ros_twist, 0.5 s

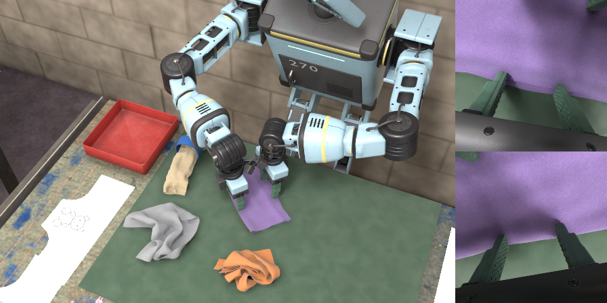R 564 -73 872, -5 4 -100, 66 75 0, 62. L 485 -2 871, 3 -3 -100, -65 -76 0, 62. Base. Camera 1405 362 2158, -58 -31 -75, -44 90 -3

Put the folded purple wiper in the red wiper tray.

right_twist: {linear: {x: -0.001, y: 0.000, z: -0.010}, angular: {x: 0.00, y: 0.00, z: 0.00}}
right_gripper: {position: 0.064}
left_twist: {linear: {x: 0.000, y: 0.000, z: -0.009}, angular: {x: 0.00, y: 0.00, z: 0.00}}
left_gripper: {position: 0.062}
cmd_vel: {linear: {x: 0.000, y: 0.000}, angular: {z: 0.000}}
